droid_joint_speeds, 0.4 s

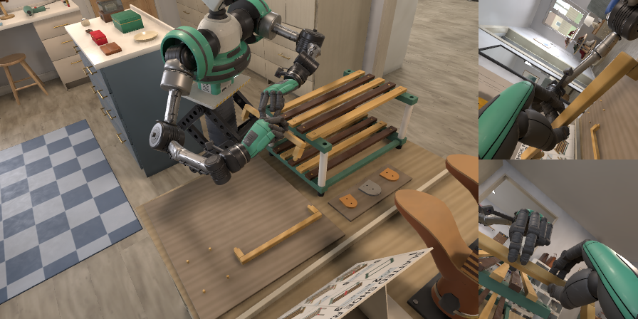R joints 21 48 11 82 141 -79 -76, 496 -326 290, 34 83 -45, 16 42 89, 11, tips 16 34 124, 24 60 125, 7 60 124, -10 43 56, -22 42 51. L joints 82 2 -72 78 109 -40 -61, 434 -287 286, 15 -60 -79, 38 77 -51, 13, tips 15 -32 124, 25 -59 126, 7 -59 125, -10 -41 58, -21 -39 53. Torso joints 247. Base. Camera 879 -975 839, -49 58 -65, 81 57 -11

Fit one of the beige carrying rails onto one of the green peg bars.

[0.00, 0.00, 0.00, 0.00, 0.00, 0.00, 0.00, 0.84, -0.008, -0.053, 0.018, 0.004, 0.026, 0.007, 0.002, 0.026, 0.010, 0.000, 0.000, 0.000, 0.000, 0.000, 0.000, 0.00, 0.00, 0.00, 0.00, 0.00, 0.00, 0.00, 1.00, 0.000, 0.000, 0.000, 0.000, 0.000, 0.000, 0.000, 0.000, 0.000, -0.001, -0.001, -0.003, -0.001, -0.003, -0.003, 0.000, 0.000, 0.000, 0.000]
